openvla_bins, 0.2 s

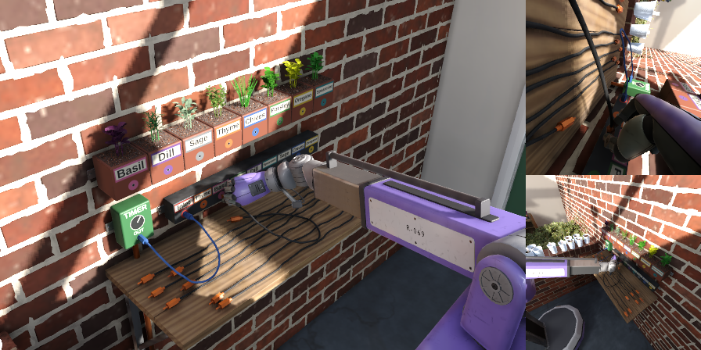R -92 61 1402, -62 9 78, -71 37 -60, 0, tips 17 40 120, 17 63 122, 7 33 71, -8 29 64, -17 31 57. Base. Camera 878, 0 -85 -53

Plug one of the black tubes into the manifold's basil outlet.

127 126 131 128 117 121 0 130 134 121 130 121 120 128 128 128 128 128 128 128 128 127 128 128 128
